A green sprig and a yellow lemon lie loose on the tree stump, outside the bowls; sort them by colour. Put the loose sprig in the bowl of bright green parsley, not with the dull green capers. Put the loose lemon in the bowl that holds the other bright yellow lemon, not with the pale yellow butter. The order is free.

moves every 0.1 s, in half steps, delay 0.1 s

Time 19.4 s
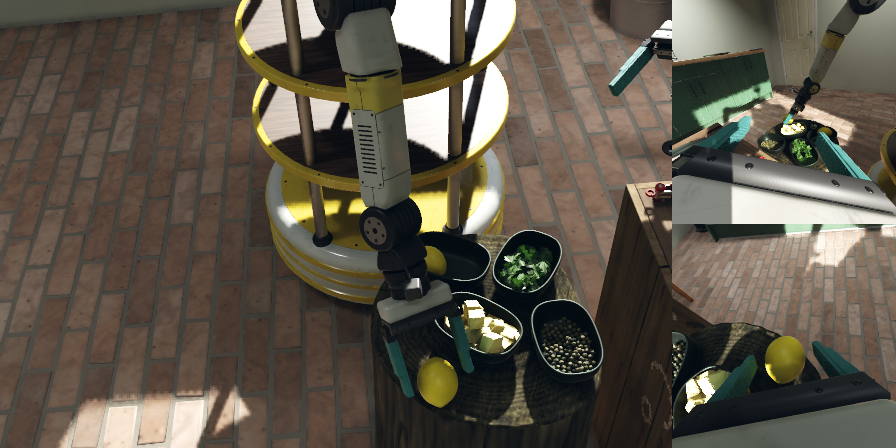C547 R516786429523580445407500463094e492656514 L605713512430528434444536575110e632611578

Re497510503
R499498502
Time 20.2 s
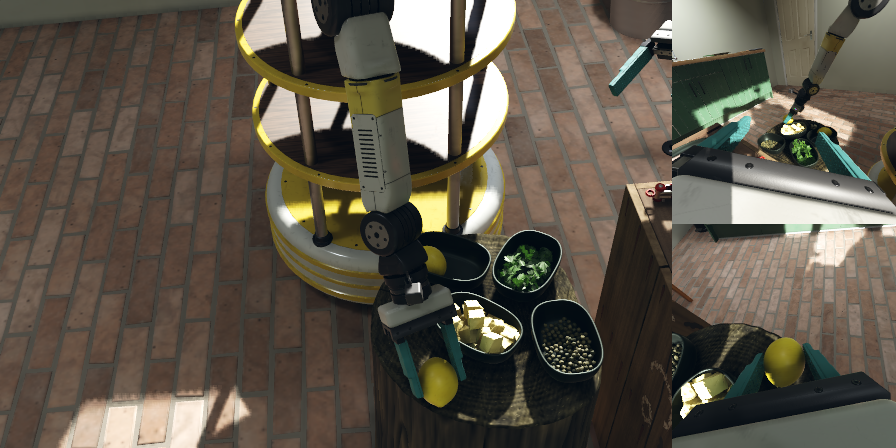C547 R516787428523580444407500463063e491659514 L605713512430528434444536575110e632611578

R499494502
R499478502
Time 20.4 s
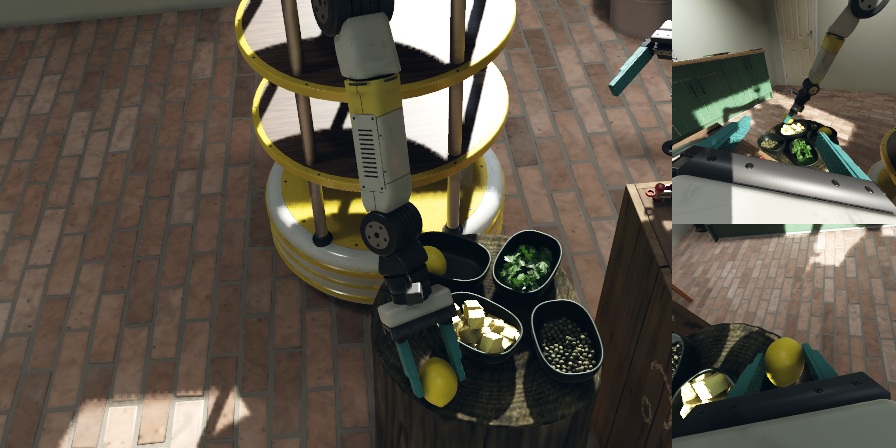C547 R516787428523580445407500463061e491659514 L605713512430528434444536575110e632611578

R501456504
R502434513498500499490
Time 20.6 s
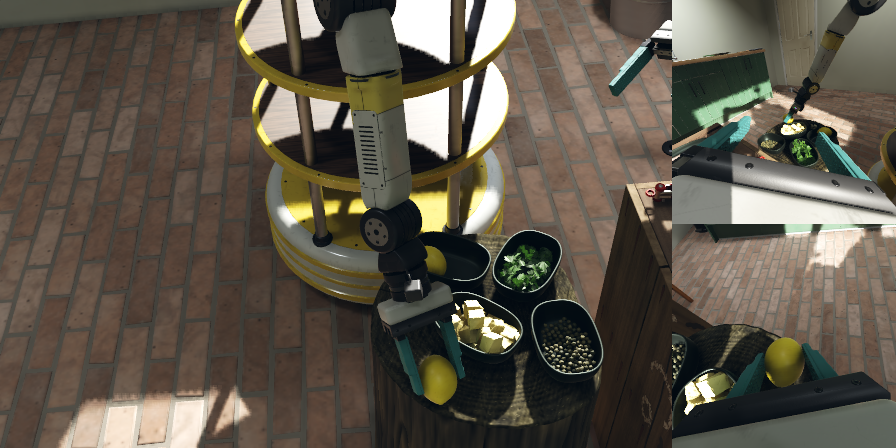C547 R516784428523580444407500462061e492657514 L605713512430528434444536575110e632611578

R505426526
R507444533
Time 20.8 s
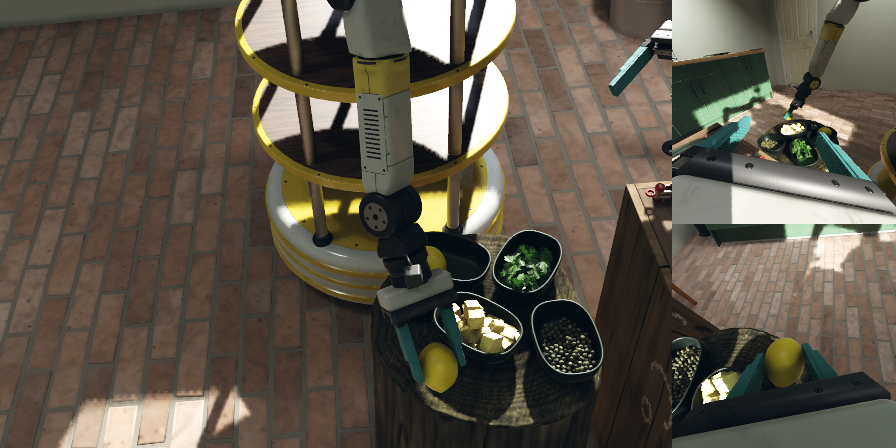C547 R517776430523579444407500463061e496648513 L605713512430528434444536575110e632611578

R507470533
R504486520
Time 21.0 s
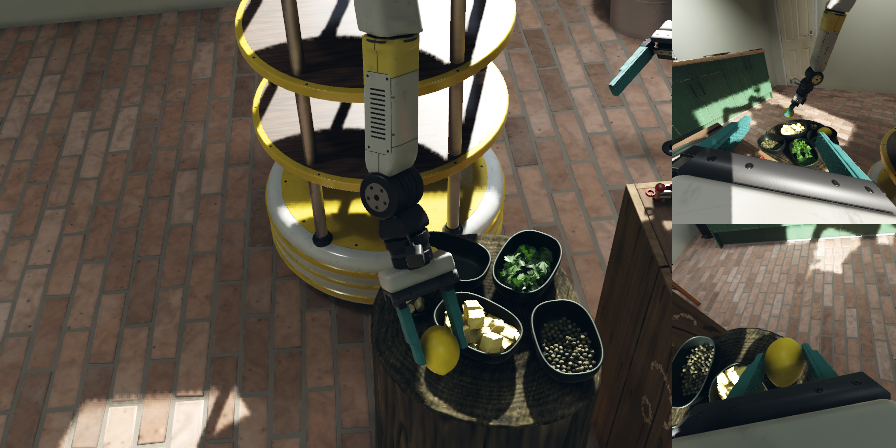C547 R518771434523580444407500463060e501640513 L605713512430528434444536575110e632611578

hold
hold
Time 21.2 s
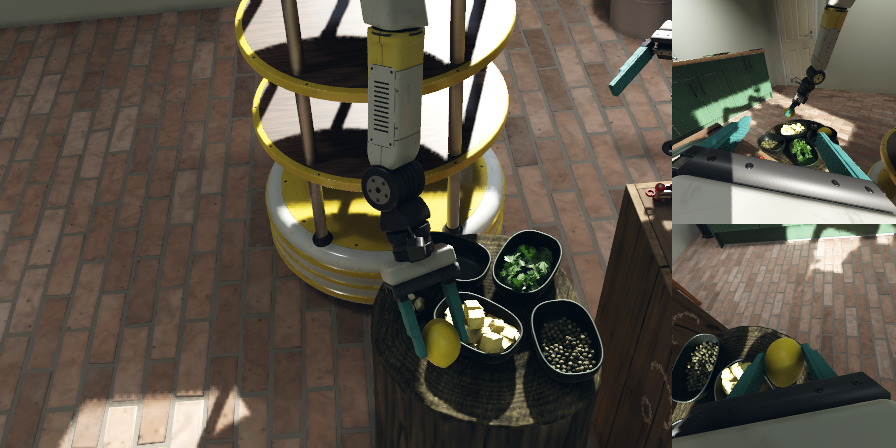C547 R518770436523580444407500463060e503637514 L605713512430528434444536575110e632611578

hold
hold
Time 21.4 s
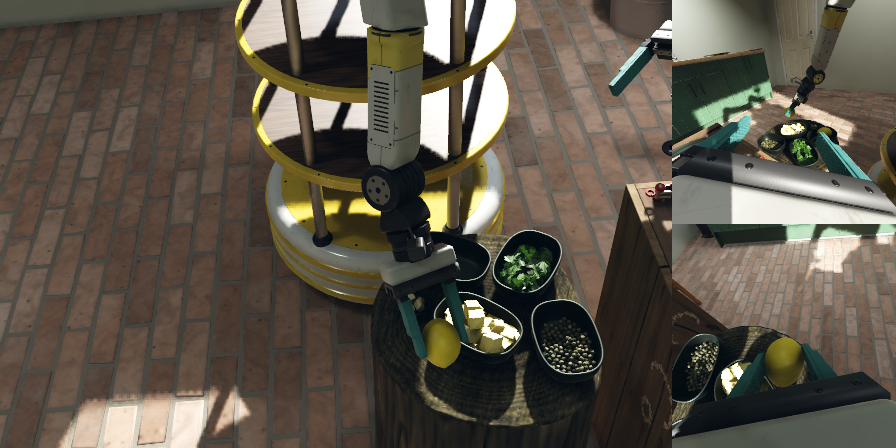C547 R518770436523580444407500463060e503637514 L605713512430528434444536575110e632611578

R504494522498494499500
R511490547498488499500
